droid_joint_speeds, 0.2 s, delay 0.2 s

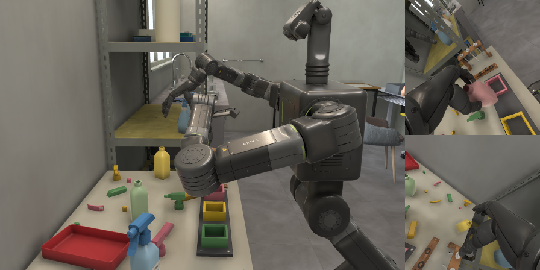R joints 95 77 -70 121 -103 83 -136, 428 -332 295, 0 0 -100, 100 0 0, 96, tips 15 -12 123, 21 106 124, 4 106 125, -13 107 122, -28 104 102. L joints 74 7 -71 107 71 -74 8, 324 -148 187, 1 1 -100, -7 100 1, 48, tips 15 -13 124, 23 -77 125, 6 -76 125, -10 -43 56, -22 -42 51. Torso joints 297. Base. Camera 309 974 564, 2 -96 -26, -100 -2 0

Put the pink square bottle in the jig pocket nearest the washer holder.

[0.00, 0.00, 0.00, 0.00, 0.00, 0.00, 0.01, 0.00, 0.000, 0.000, 0.000, 0.000, 0.000, 0.000, 0.000, 0.000, 0.000, 0.000, 0.000, 0.000, 0.000, 0.000, 0.000, -0.04, -0.12, -0.09, -0.07, -0.05, 0.03, -0.01, 0.65, 0.000, 0.000, 0.000, 0.000, 0.000, 0.000, 0.000, 0.000, 0.000, 0.000, 0.000, 0.000, 0.000, 0.000, 0.000, 0.001, 0.000, 0.000, 0.00]
